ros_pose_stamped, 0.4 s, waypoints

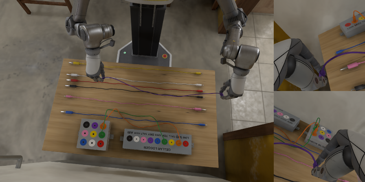R 491 -188 167, 4 13 -99, 99 -12 3, 1, tips 16 38 135, 17 61 137, 7 48 70, -11 46 62. L 507 422 135, 2 -13 -99, -99 -17 0, 3, tips 16 -37 134, 17 -64 136, 7 -49 68, -11 -47 60. Base. Camera 829 27 1045, -31 -4 -95, -10 99 -1
right_pose: {position: {x: 0.4907, y: -0.1884, z: 0.1671}, orientation: {x: -0.745, y: -0.663, z: -0.059, w: 0.034}}
right_gripper: {position: 0.0006}
right_thumb: {thumb_x: 0.0164, thumb_y: 0.0380, thumb_z: 0.1349}
right_index: {index_x: 0.0170, index_y: 0.0614, index_z: 0.1366}
right_middle: {middle_x: 0.0071, middle_y: 0.0483, middle_z: 0.0704}
right_ring: {ring_x: -0.0110, ring_y: 0.0457, ring_z: 0.0620}
left_pose: {position: {x: 0.5070, y: 0.4216, z: 0.1345}, orientation: {x: 0.762, y: -0.644, z: 0.052, w: 0.042}}
left_gripper: {position: 0.0028}
left_thumb: {thumb_x: 0.0163, thumb_y: -0.0373, thumb_z: 0.1345}
left_index: {index_x: 0.0169, index_y: -0.0638, index_z: 0.1358}
left_middle: {middle_x: 0.0074, middle_y: -0.0488, middle_z: 0.0680}
left_ring: {ring_x: -0.0107, ring_y: -0.0470, ring_z: 0.0605}
base: {forward: 0.0000, left: 0.0000, turn_left: 0.000}

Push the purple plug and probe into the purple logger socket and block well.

right_pose: {position: {x: 0.5179, y: -0.1312, z: 0.1837}, orientation: {x: -0.739, y: -0.638, z: -0.169, w: 0.133}}
right_gripper: {position: 0.0000}
right_thumb: {thumb_x: 0.0175, thumb_y: 0.0481, thumb_z: 0.1320}
right_index: {index_x: 0.0190, index_y: 0.0494, index_z: 0.1327}
right_middle: {middle_x: 0.0071, middle_y: 0.0483, middle_z: 0.0694}
right_ring: {ring_x: -0.0110, ring_y: 0.0456, ring_z: 0.0619}
left_pose: {position: {x: 0.5118, y: 0.4254, z: 0.1377}, orientation: {x: 0.764, y: -0.639, z: 0.068, w: 0.054}}
left_gripper: {position: 0.0000}
left_thumb: {thumb_x: 0.0174, thumb_y: -0.0445, thumb_z: 0.1325}
left_index: {index_x: 0.0181, index_y: -0.0566, index_z: 0.1337}
left_middle: {middle_x: 0.0074, middle_y: -0.0488, middle_z: 0.0684}
left_ring: {ring_x: -0.0107, ring_y: -0.0463, ring_z: 0.0610}
base: {forward: 0.0003, left: 0.0008, turn_left: -0.001}
